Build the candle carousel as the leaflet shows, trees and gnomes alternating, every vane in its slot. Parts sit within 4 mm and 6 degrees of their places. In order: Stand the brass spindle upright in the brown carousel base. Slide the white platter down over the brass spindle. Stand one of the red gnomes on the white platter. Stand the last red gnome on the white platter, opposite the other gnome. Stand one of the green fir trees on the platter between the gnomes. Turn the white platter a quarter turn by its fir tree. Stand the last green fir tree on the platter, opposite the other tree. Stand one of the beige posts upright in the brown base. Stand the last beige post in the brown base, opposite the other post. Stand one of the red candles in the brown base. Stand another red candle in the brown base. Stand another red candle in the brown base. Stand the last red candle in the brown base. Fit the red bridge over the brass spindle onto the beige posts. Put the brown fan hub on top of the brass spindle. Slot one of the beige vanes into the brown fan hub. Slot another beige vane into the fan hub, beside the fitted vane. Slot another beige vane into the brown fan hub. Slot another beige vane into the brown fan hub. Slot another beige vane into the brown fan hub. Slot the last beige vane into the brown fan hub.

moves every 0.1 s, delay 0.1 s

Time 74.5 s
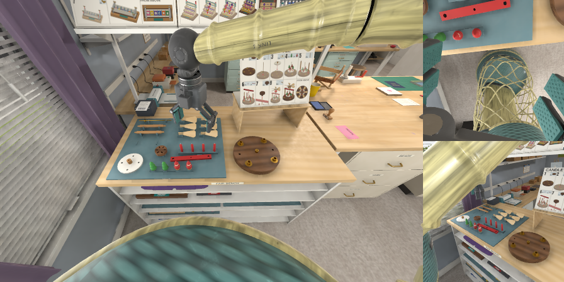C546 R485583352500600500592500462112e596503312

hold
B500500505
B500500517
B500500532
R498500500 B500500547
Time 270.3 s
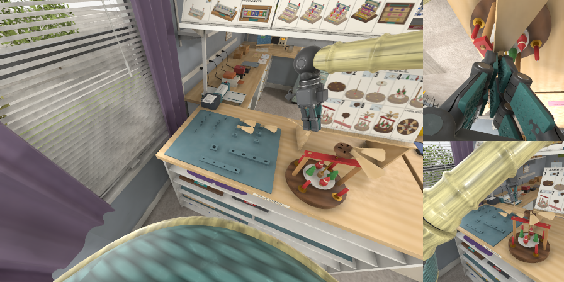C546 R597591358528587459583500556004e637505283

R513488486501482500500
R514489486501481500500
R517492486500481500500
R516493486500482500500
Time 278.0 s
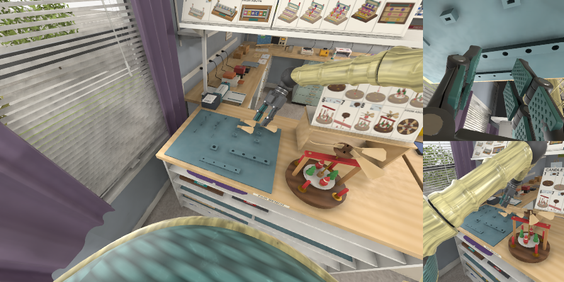C546 R564619404454585473551501414040e620524312

R485511518500519500500
R485511519501519501500
R486510519501519501500
R486511518501519500500e496501503
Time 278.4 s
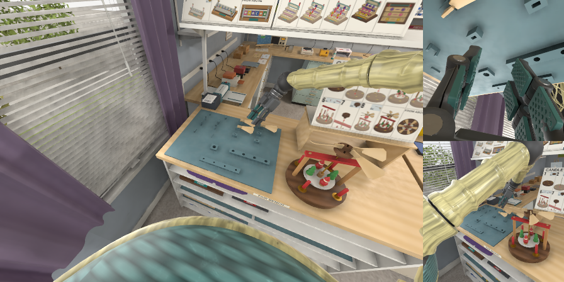C546 R558624412447584487524500403040e617525314

R486511518501519500500
R485511518501520500500
R485511518501520500500
R485511518501519500500
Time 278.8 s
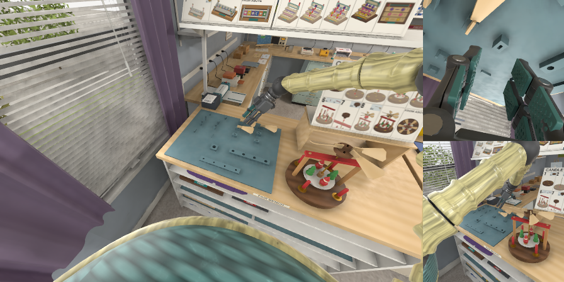C546 R551629420446584503495501400040e614525316

R486511518501519500500
R486510518501519501500
R487510518501518501500
R487510516501512500500
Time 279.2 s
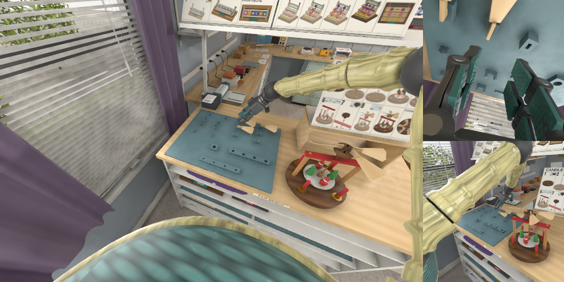C546 R545634428448583518468500405040e607524319

R489508514
R493505508500501499500e494507506
Re500503501
hold
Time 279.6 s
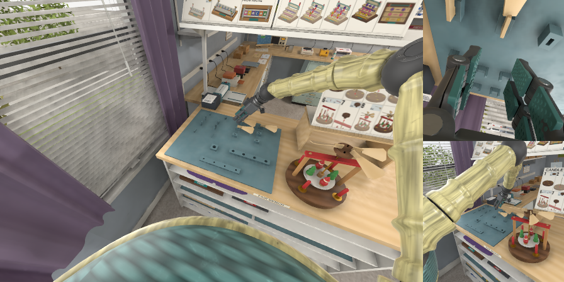C546 R542637433450584522461500408040e602526323

hold
hold
hold
R503510499500500500476
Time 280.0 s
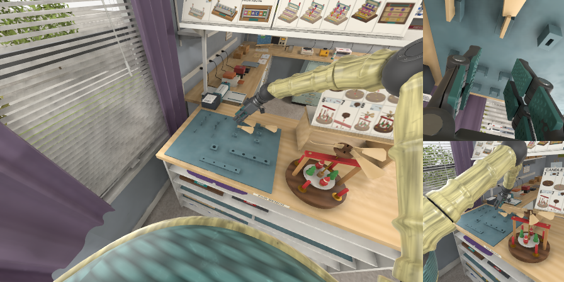C546 R542637433450584522461501408040e602526323

R506520497
R506524497
R505520499500501500500
R502515499
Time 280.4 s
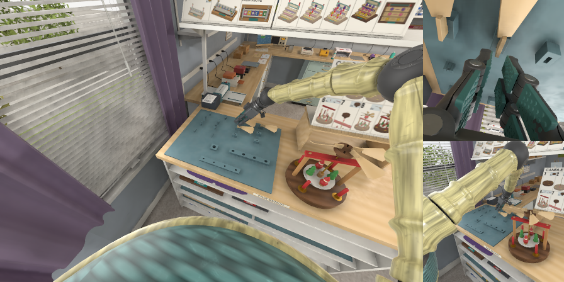C546 R544645432450584522460501408016e603530324

R500508499
R500504499
hold
R500500500
